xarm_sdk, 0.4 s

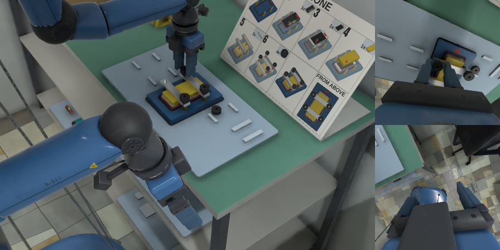R 369 -149 1025, 36 9 -93, 28 -96 2, 94. L 425 371 898, 0 0 -100, 65 -76 0, 33. Base. Camera 324 -647 1723, 8 69 -72, 100 -10 1
right.set_servo_cartesian([368.9, -149.1, 1024.8, 178.9, -21.9, 16.4])
right.set_gripper_position(850)
left.set_servo_cartesian([425.3, 371.0, 898.3, 179.8, 0.0, 40.3])
left.set_gripper_position(298)
base.move(0.0, 0.0, 0.0)

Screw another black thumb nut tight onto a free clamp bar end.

right.set_servo_cartesian([368.8, -149.2, 1024.9, 178.9, -21.9, 16.4])
left.set_servo_cartesian([424.8, 370.4, 898.1, 179.8, 0.0, 89.3])
left.set_gripper_position(361)
base.move(0.0, 0.2, 0.0)
